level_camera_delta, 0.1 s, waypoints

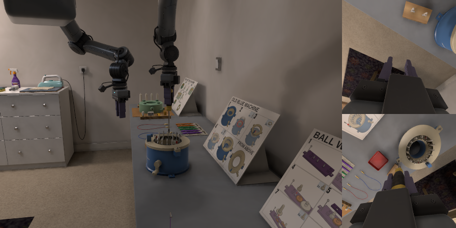R -8 205 1124, 0 100 0, -31 0 -95, 30. L -239 282 1181, 1 100 0, 48 -1 -88, 36. Base. Camera 473, 0 23 97, 100 -1 0

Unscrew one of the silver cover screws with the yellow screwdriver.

R500496501501555501470 L500499499500500499500 B500500500
